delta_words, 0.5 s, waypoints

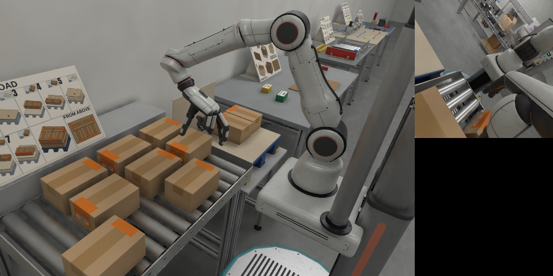R 32 592 1014, -5 98 -17, 97 1 -23, 135, tips 22 -12 176, 34 144 178, 9 145 178, -14 57 94, -30 55 85. Base. Camera 816, 5 51 86, 100 -9 0

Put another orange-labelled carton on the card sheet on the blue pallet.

R left 22 down 8 near 148 tipnear 4 cw 18 tipleft 1 close 1t500500501i500500500m500500500r500500500l500500500 B500500500
